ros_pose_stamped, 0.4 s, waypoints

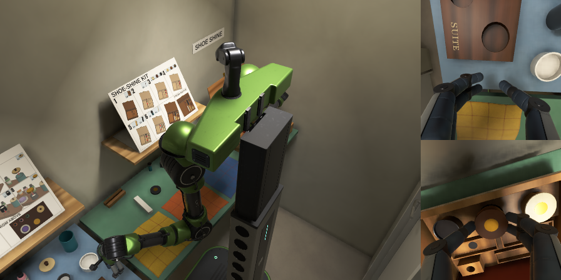R 197 -834 898, -3 -3 -100, -97 25 2, 49, tips 0 -34 145, 12 33 146, -12 32 146. L 276 475 942, 0 5 -100, 99 -12 -1, 27, tips 0 23 145, 12 -21 146, -12 -22 147. Base. Camera -427 843 2240, 41 -64 -66, -84 -54 0
right_pose: {position: {x: 0.1975, y: -0.8341, z: 0.8980}, orientation: {x: 0.610, y: -0.792, z: 0.001, w: 0.021}}
right_gripper: {position: 0.0494}
right_thumb: {thumb_x: 0.0000, thumb_y: -0.0337, thumb_z: 0.1449}
right_index: {index_x: 0.0115, index_y: 0.0329, index_z: 0.1459}
right_middle: {middle_x: -0.0115, middle_y: 0.0325, middle_z: 0.1463}
left_pose: {position: {x: 0.2757, y: 0.4754, z: 0.9417}, orientation: {x: -0.749, y: -0.662, z: -0.015, w: 0.018}}
left_gripper: {position: 0.0274}
left_thumb: {thumb_x: 0.0000, thumb_y: 0.0229, thumb_z: 0.1453}
left_index: {index_x: 0.0115, index_y: -0.0212, index_z: 0.1460}
left_middle: {middle_x: -0.0115, middle_y: -0.0219, middle_z: 0.1466}
base: {forward: 0.0000, left: 0.0000, turn_left: 0.000}

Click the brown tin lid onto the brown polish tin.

right_pose: {position: {x: 0.1969, y: -0.8347, z: 0.8943}, orientation: {x: 0.610, y: -0.792, z: 0.000, w: 0.021}}
right_gripper: {position: 0.0345}
right_thumb: {thumb_x: 0.0000, thumb_y: -0.0135, thumb_z: 0.1403}
right_index: {index_x: 0.0115, index_y: 0.0154, index_z: 0.1422}
right_middle: {middle_x: -0.0115, middle_y: 0.0156, middle_z: 0.1425}
left_pose: {position: {x: 0.2757, y: 0.4753, z: 0.9415}, orientation: {x: -0.749, y: -0.662, z: -0.015, w: 0.017}}
left_gripper: {position: 0.0273}
left_thumb: {thumb_x: 0.0000, thumb_y: 0.0225, thumb_z: 0.1452}
left_index: {index_x: 0.0115, index_y: -0.0213, index_z: 0.1460}
left_middle: {middle_x: -0.0115, middle_y: -0.0212, middle_z: 0.1465}
